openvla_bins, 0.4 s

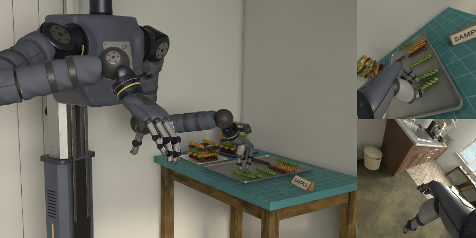R -52 75 1123, 0 99 16, 82 10 -56, 96, tips 15 -12 123, 21 106 124, 4 106 125, -13 107 122, -28 104 102. L 252 182 1955, -1 99 16, -75 10 -66, 10, tips 15 -29 124, 15 -65 126, 6 -44 74, -10 -40 66, -21 -39 60. Base. Camera 541, 0 -99 -16

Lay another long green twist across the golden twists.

128 128 128 128 128 128 255 128 128 128 128 128 128 128 128 128 128 128 128 128 128 128 127 139 130 128 128 128 27 128 128 128 128 128 128 128 128 128 128 128 128 128 128 128 128 128 128
